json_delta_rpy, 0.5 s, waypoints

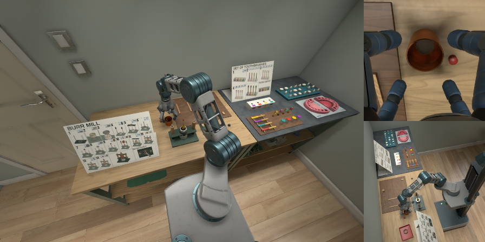R 624 84 903, 0 0 -100, 69 72 0, 86, tips 0 -52 157, 53 0 157, 0 53 157, -53 0 157. Base. Head -15 50. Camera 14 143 1562, 62 -17 -76, -26 -97 0

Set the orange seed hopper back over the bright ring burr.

{"arm": {"position": {"x": 0.0, "y": 0.0, "z": -36.0}, "rotation": {"roll": 0.1, "pitch": -0.1, "yaw": -0.8}, "grip": 0.45, "thumb": {"thumb_x": 0.0, "thumb_y": 6.3, "thumb_z": -1.2}, "index": {"index_x": -8.0, "index_y": 0.0, "index_z": -1.1}, "middle": {"middle_x": 0.0, "middle_y": -8.0, "middle_z": -1.2}, "ring": {"ring_x": 8.0, "ring_y": 0.0, "ring_z": -1.1}}, "base": {"forward": 0.1, "left": 0.0, "turn_left": 0.0}, "head": {"pan": -0.6, "tilt": -0.5}}
